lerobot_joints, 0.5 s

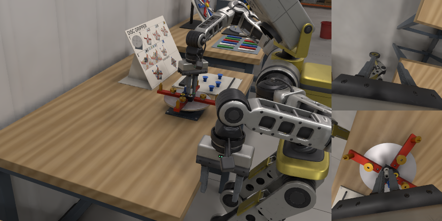R joints 116 29 -111 111 -71 75 121, 383 -80 109, 0 1 -100, 70 71 1, 13. L joints 82 137 -68 115 -77 103 -108, 107 548 162, 0 -1 -100, 100 1 0, 61. Torso joints 336. Base. Camera 12 1158 662, 32 -83 -45, -92 -38 5
{"right_j1.pos": 116.3, "right_j2.pos": 28.8, "right_j3.pos": -110.7, "right_j4.pos": 111.2, "right_j5.pos": -70.7, "right_j6.pos": 75.1, "right_j7.pos": 120.5, "right_grip.pos": 11, "left_j1.pos": 82.4, "left_j2.pos": 136.8, "left_j3.pos": -68.1, "left_j4.pos": 115.4, "left_j5.pos": -77.3, "left_j6.pos": 102.7, "left_j7.pos": -108.4, "left_grip.pos": 55, "t1.pos": 335.9, "forward.pos": 0.0, "left.pos": 0.0, "turn_left.pos": 0.0}

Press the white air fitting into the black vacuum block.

{"right_j1.pos": 114.9, "right_j2.pos": 28.5, "right_j3.pos": -111.6, "right_j4.pos": 111.1, "right_j5.pos": -72.0, "right_j6.pos": 74.0, "right_j7.pos": 120.7, "right_grip.pos": 0, "left_j1.pos": 82.2, "left_j2.pos": 136.5, "left_j3.pos": -68.0, "left_j4.pos": 115.3, "left_j5.pos": -77.3, "left_j6.pos": 102.8, "left_j7.pos": -108.1, "left_grip.pos": 55, "t1.pos": 335.5, "forward.pos": 0.0, "left.pos": 0.0, "turn_left.pos": 0.0}
